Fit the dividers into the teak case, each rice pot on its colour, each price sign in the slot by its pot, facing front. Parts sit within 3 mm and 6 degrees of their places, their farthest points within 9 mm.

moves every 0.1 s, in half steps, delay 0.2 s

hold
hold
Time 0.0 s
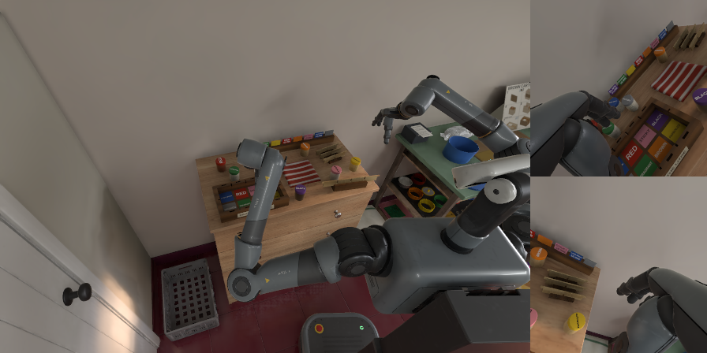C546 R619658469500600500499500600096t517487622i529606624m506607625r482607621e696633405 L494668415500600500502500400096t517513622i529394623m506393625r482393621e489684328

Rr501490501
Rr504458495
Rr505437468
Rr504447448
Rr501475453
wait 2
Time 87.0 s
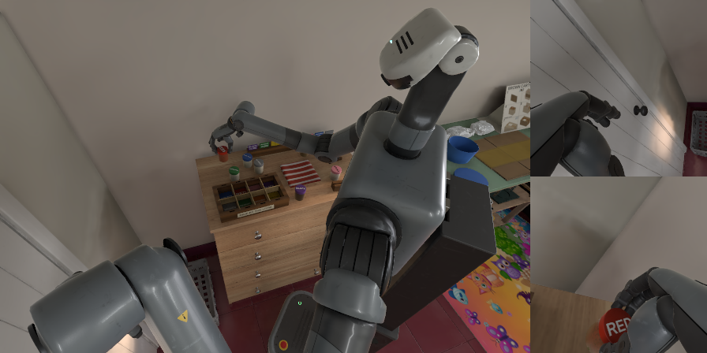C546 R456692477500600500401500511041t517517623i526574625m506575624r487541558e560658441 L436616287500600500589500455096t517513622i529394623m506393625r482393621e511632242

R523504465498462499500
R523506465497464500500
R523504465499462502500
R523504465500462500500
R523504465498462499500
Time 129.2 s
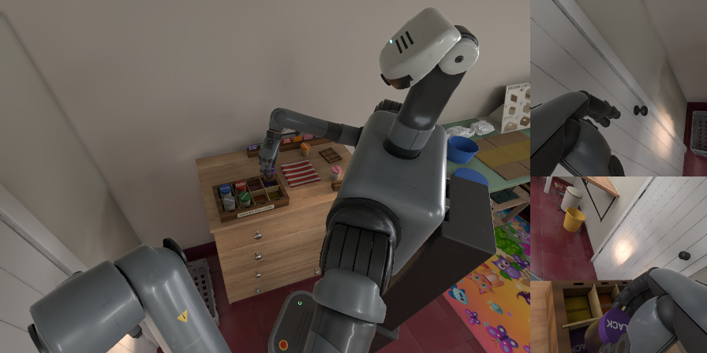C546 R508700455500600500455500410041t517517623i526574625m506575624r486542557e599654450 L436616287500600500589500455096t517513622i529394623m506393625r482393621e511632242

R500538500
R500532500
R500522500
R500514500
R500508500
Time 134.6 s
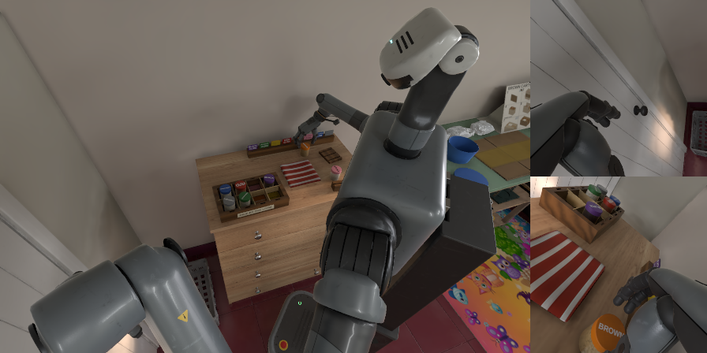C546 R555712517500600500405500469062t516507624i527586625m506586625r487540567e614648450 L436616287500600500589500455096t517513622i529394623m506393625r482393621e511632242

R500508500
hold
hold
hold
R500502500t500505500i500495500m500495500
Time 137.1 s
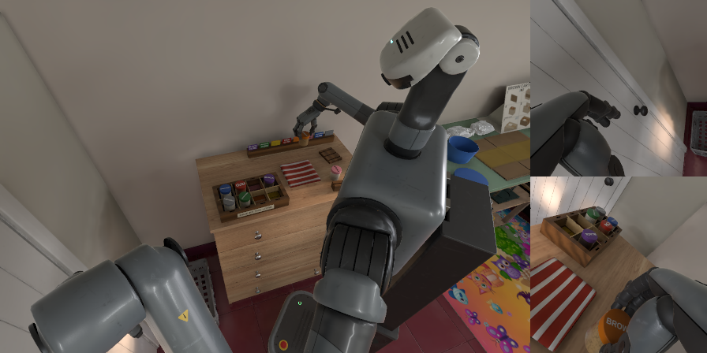C546 R549693509500600501407500463041t517517624i526573625m506574625r487540560e620645449 L436616287500600500589500455096t517513622i529394623m506393625r482393621e511632242

R437498410497474500500
R437500410499474502500r500501498
R438500408499476502500
R438500408500476500500
R437500410500474500500
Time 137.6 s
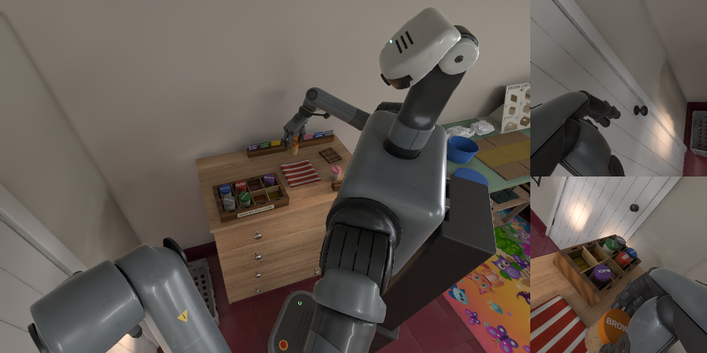C546 R533690485500600500418500443041t517517624i526573625m506574625r487542557e620647447 L436616287500600500589500455096t517513622i529394623m506393625r482393621e511632242

R437500410499474502500
R437500410499474502500
R437500410499474502500
R438500408500476500500
R439500410500476500500
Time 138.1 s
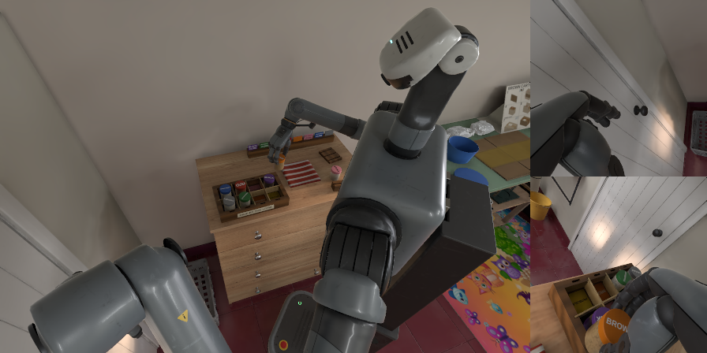C546 R516690461500600500434500425041t517517624i526573625m506574625r487542556e612651449 L436616287500600500589500455096t517513622i529394623m506393625r482393621e511632242

R440502415499476502500
R446506421499478502500
R457514437499482502500
R468518455499488502500
R483520476500494500500
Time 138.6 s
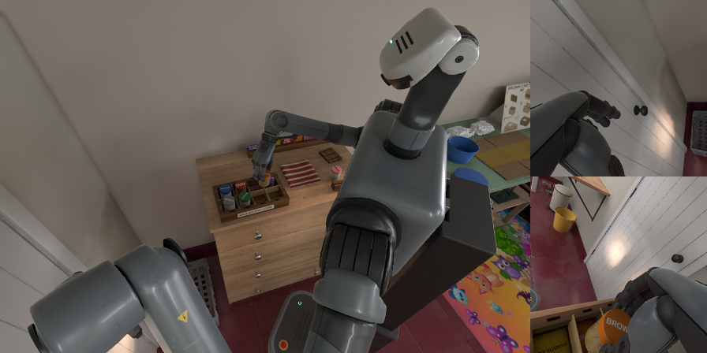C546 R501692438500600500452500412041t517517624i526573625m506574625r487542556e597654451 L436616287500600500589500455096t517513622i529394623m506393625r482393621e511632242

R494518491500498500500
R500510497
hold
R502500501
hold
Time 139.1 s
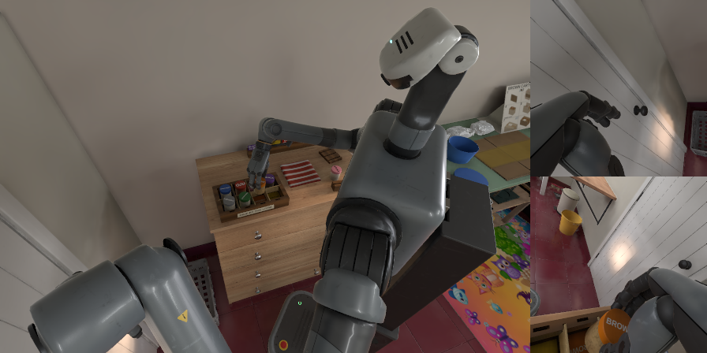C546 R497696434500600500455500410041t517517624i526573625m506574625r487542556e592656450 L436616287500600500589500455096t517513622i529394623m506393625r482393621e511632242

R500500500
R500508500498500499500
R502518501496500495500e493508493
R502530501
R500538500
R500542500
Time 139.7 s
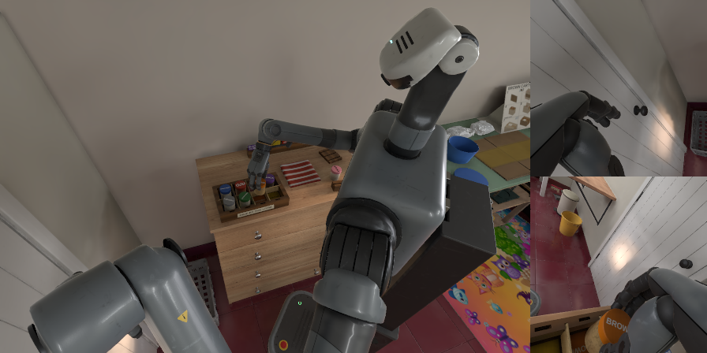C546 R497698434502600499455500411041t517517624i526573625m506574625r487542556e592657449 L436616287500600500589500455096t517513622i529394623m506393625r482393621e511632242

R500544500
R500538500
R500532500
R500522500
R500514500
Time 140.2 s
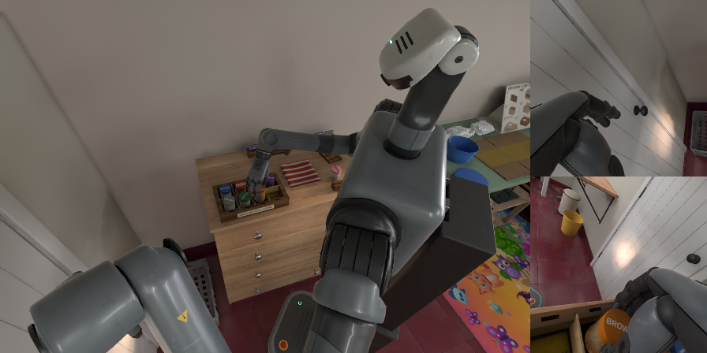C546 R497709434502600498455500410041t517517624i526573625m506574625r487542556e591659447 L436616287500600500589500455096t517513622i529394623m506393625r482393621e511632242

R500508500
R500506500
hold
hold
Rt501511499i500495499m500495499r500501500
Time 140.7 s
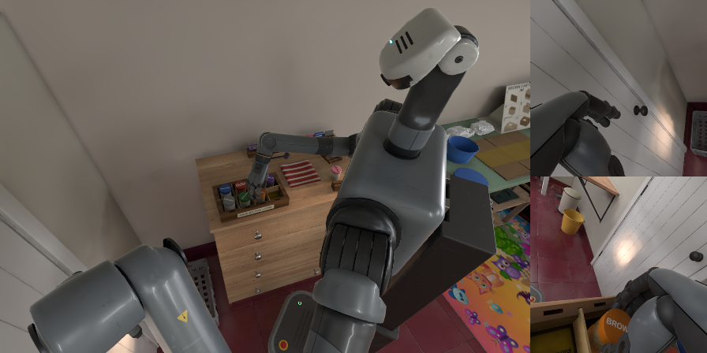C546 R497713434502600498455500410041t517517624i526573625m506574625r487542556e591659446 L436616287500600500589500455096t517513622i529394623m506393625r482393621e511632242

Rt500504500i500498500m500498500
Rt500499500i500501500m500501500r500499500
Rt500499500m500501500r500499500
Rt500498500i500502500m500502500
Rt500498500i500503500m500503500
Rt500495500i501507500m500506500r500500502
Rt500494500i501508500m500507500r500499505
Rt500497500r500499505
Rr500499506
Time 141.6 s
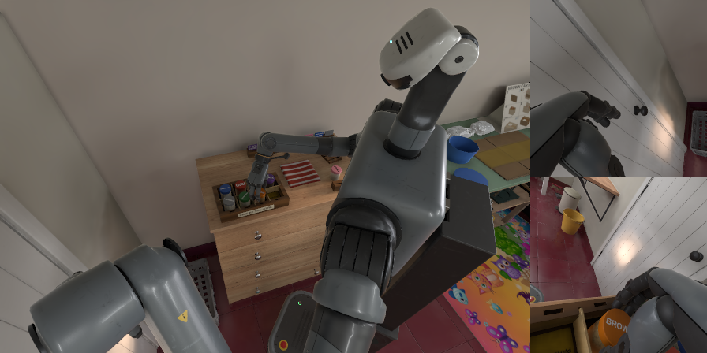C546 R497713434502600498455500411051t516512624i526579625m506580625r487542557e591659446 L436616287500600500589500455096t517513622i529394623m506393625r482393621e511632242

Rr500500505
Rr500500504
R500498500r500500503
R500490500
R502478501
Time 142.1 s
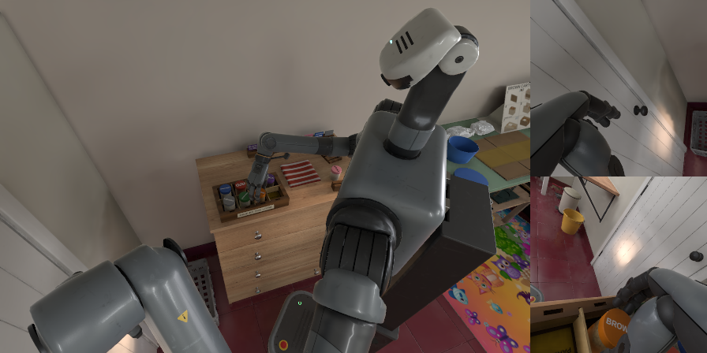C546 R497713434502600498455500411057t516510624i527584625m506583625r487540565e591659446 L436616287500600500589500455096t517513622i529394623m506393625r482393621e511632242

R506464502
R515456506500504500500
R539460518500510500500
R565472530500516500500
R587486540500522500500
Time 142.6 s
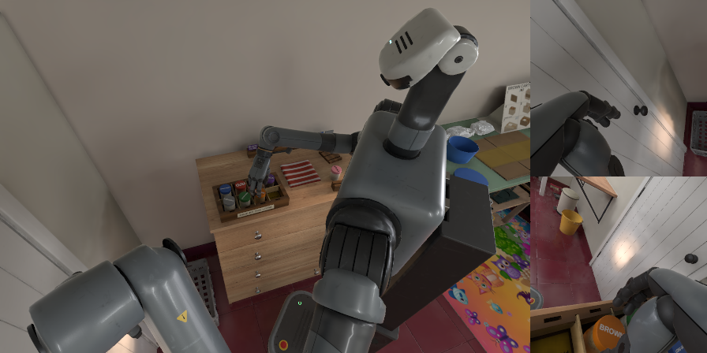C546 R500705435502600499454500411057t516510624i527584625m506583625r487540567e593658447 L436616287500600500589500455096t517513622i529394623m506393625r482393621e511632242

R599496547500524500500e603480473
R602500546500526500500
R602502546500526500500
R602504546500526500500
R601504548501526498500
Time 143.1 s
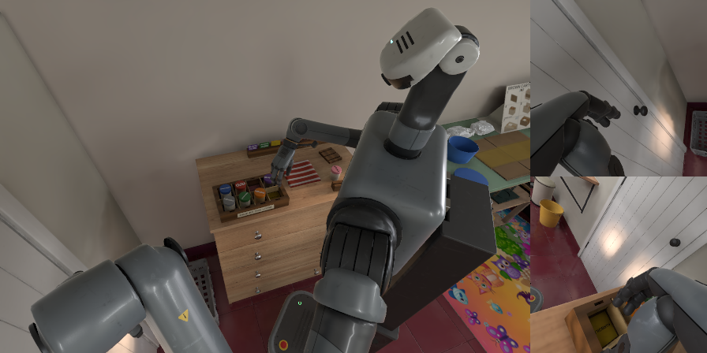C546 R524702446501600498436499423058t516510624i527584625m506583625r487540567e618653443 L436616287500600500589500455096t517513622i529394623m506393625r482393621e511632242

R601504548501526498500
R602504546500526500500
R602504546500526500500
R601504548501526498500
R601504548501526498500
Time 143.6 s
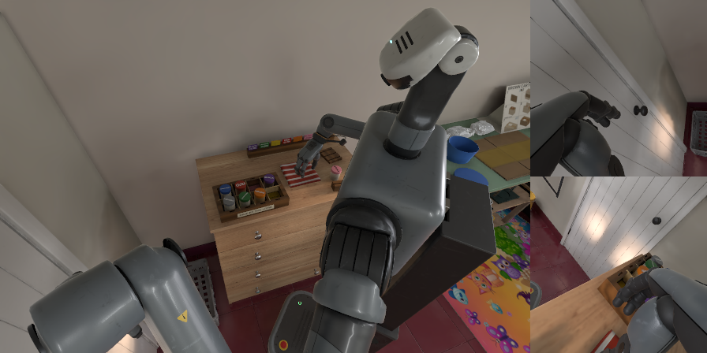C546 R551703459500600499419499441058t516510624i527584625m506583625r487540567e639644429 L436616287500600500589500455096t517513622i529394623m506393625r482393621e511632242

R600504545501524498500
R596506545501524498500
R588508542501522498500
R573514533500518500500
R554520524500514500500
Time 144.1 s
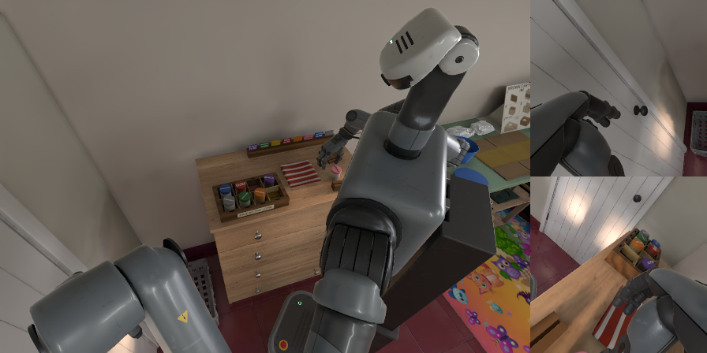C546 R578704471500600499408500462058t516510624i527584625m506583625r487540567e649637415 L436616287500600500589500455096t517513622i529394623m506393625r482393621e511632242

R529522514501508498500
R511520505
hold
R499504502
hold
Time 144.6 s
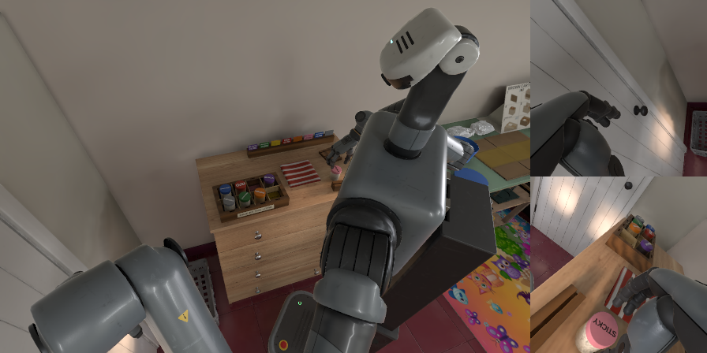C546 R588709476500600500405500470058t516510624i527584625m506583625r487540567e650637412 L436616287500600500589500455096t517513622i529394623m506393625r482393621e511632242

R500500500
R500502497t501498500i500502500m500503500
R494510491
R492518484
R494526488
R498530496t500499500
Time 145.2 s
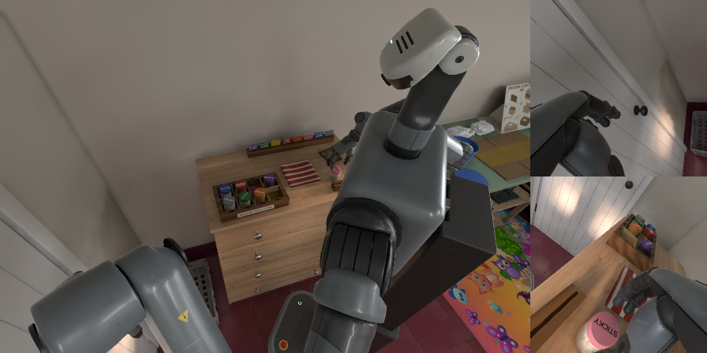C546 R587710475500600500405500470060t517509624i527585625m506585625r487540567e650638412 L436616287500600500589500455096t517513622i529394623m506393625r482393621e511632242

R500524500
R500516500
R500510500
hold
hold
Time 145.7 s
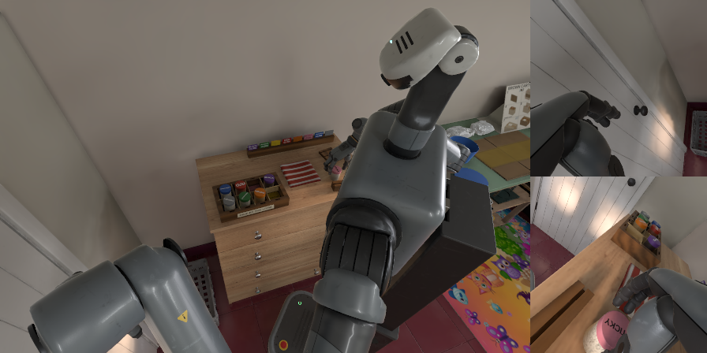C546 R587716474500600500405500470062t517508624i527585625m506586625r487540567e648640411 L436616287500600500589500455096t517513622i529394623m506393625r482393621e511632242

hold
R500500500t500504500i500497500m500495500
R500502500
Ri500497500m500495500
Rt500504500i500496500m500495500
Ri500496500m500495500
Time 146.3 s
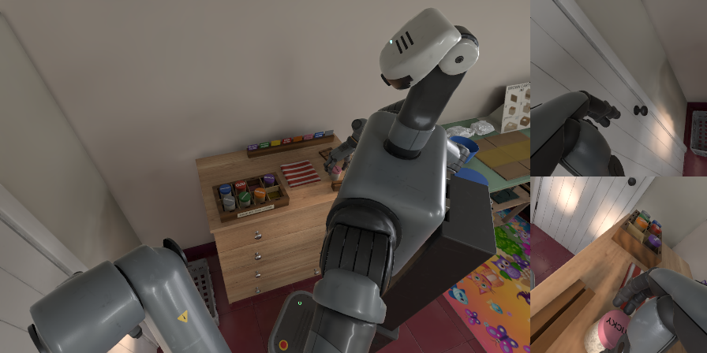C546 R586717474500600500405500470057t517510624i527583625m506583625r487540567e648640411 L436616287500600500589500455096t517513622i529394623m506393625r482393621e511632242

R500500500t500503500i500495500m500494500
Rt500504500i500495500m500494500
Ri499494500m500494500
Rt500499500i499494500m500499500
Ri499493499
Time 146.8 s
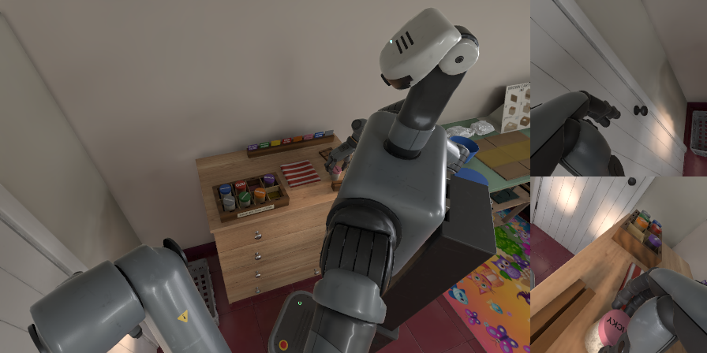C546 R587717474500600500405500470047t517514624i526578625m506576625r487540567e648640411 L436616287500600500589500455096t517513622i529394623m506393625r482393621e511632242

R500498500i499493499
R500490500t500505499i500498499m500497499
R500478500t500512499i500497500m500495499r500500498
R498458499t501516498i500496499m500493498r500500497
R494438498i500495499m500493498
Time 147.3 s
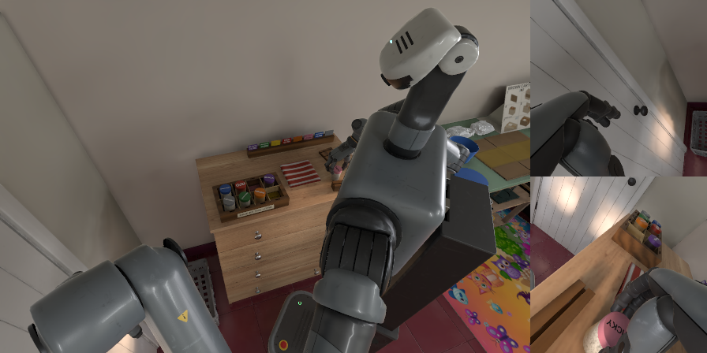C546 R586716474500600500405500470043t517512624i526570625m506574625r487540567e648640411 L436616287500600500589500455096t517513622i529394623m506393625r482393621e511632242

R484418496500496500500t501514498i499493499m500490498r500500497
R471410492500492500500r500500497
R452420488500488500500
R431440483499484502500m500491497r500500497
R412466478499478502500
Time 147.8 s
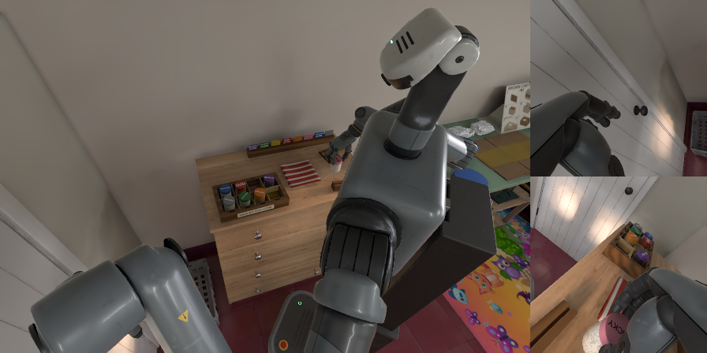C546 R583698473500600500406500467039t517516624i526570625m506573625r487540562e652635411 L436616287500600500589500455096t517513622i529394623m506393625r482393621e511632242

R400486477500476500500
R396496477500474500500r500501497
R395498474499474502500
R395500474499474502500
R395500471500474500500
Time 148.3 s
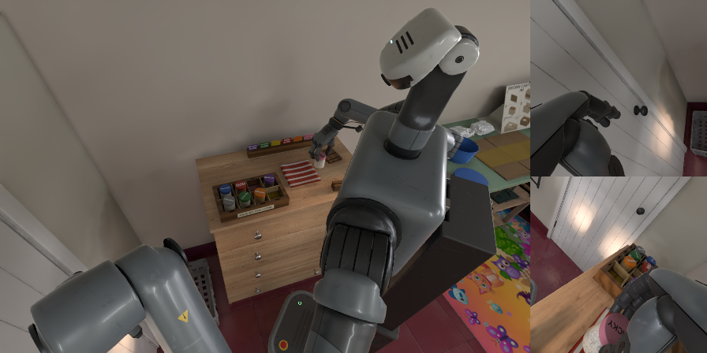C546 R560690467500600500414500449039t517515624i526569625m506572625r487541559e646636426 L436616287500600500589500455096t517513622i529394623m506393625r482393621e511632242

R395500471502476501500r500502499
R395500474500476503500
R395500474499474502500
R397500472500474500500
R395500471502474501500
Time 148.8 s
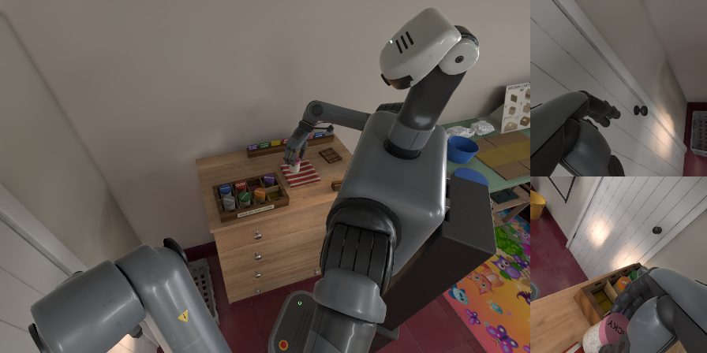C546 R532690460500600500428500430039t517515624i526569625m506572625r486543556e628641446 L436616287500600500589500455096t517513622i529394623m506393625r482393621e511632242

R395498471500474503500e392526530
R401500473499476502500
R410504475499478502500
R430512481500484503500
R448518487500488503500
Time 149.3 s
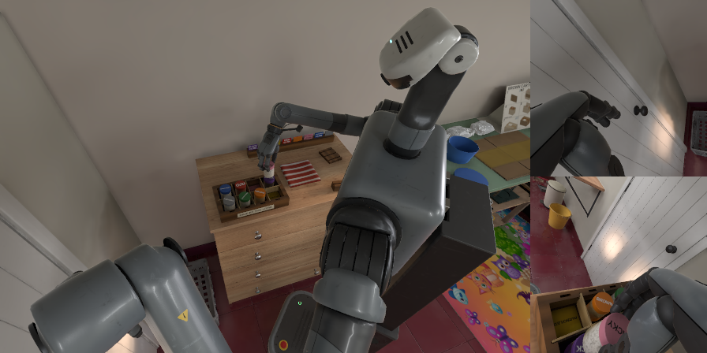C546 R504691452501600500447500415039t517515624i526569625m506572625r486543556e600647457 L436616287500600500589500455096t517513622i529394623m506393625r482393621e511632242

R473520493
R492516497
R501510498500500500500
hold
hold
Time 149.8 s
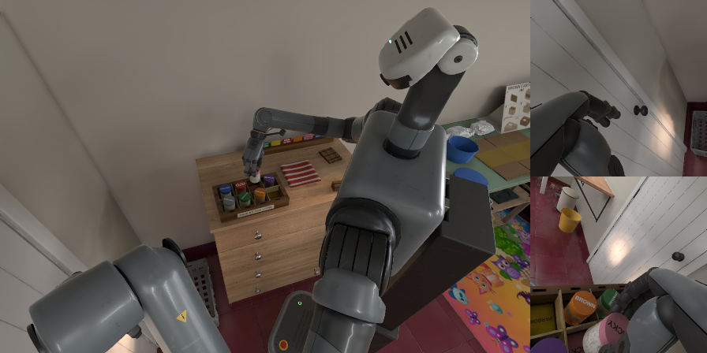C546 R492695449500600500456500410039t517515624i526569625m506572625r486543556e586649457 L436616287500600500589500455096t517513622i529394623m506393625r482393621e511632242

hold
R503506500501500508500
R507514497502500514500
R507524497
R504534498
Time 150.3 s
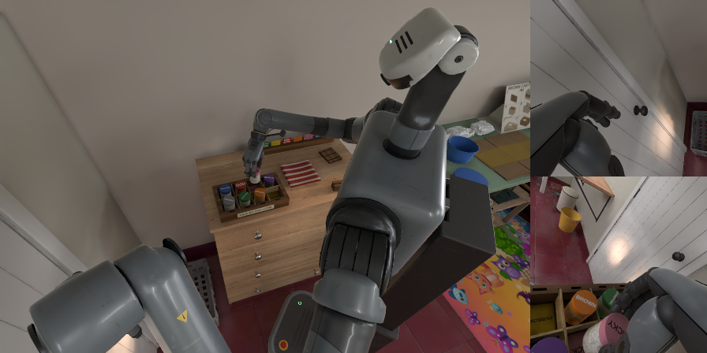C546 R492696449498600500456499410039t517515624i526569625m506572625r486543556e587650457 L436616287500600500589500455096t517513622i529394623m506393625r482393621e511632242

R501542498
R498546499
R497540500
R500532500
R501522498
